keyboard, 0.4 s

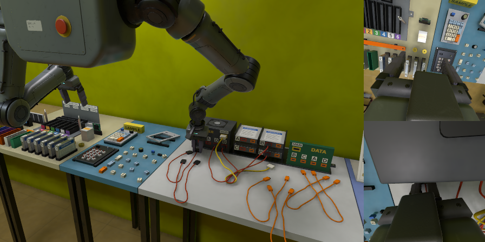R 80 578 1115, 5 98 20, 96 0 -27, 20. L -488 369 1177, 11 97 24, 91 0 -40, 94. Base. Camera 593, 0 36 93, 100 -1 0

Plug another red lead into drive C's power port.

R> r14 x20
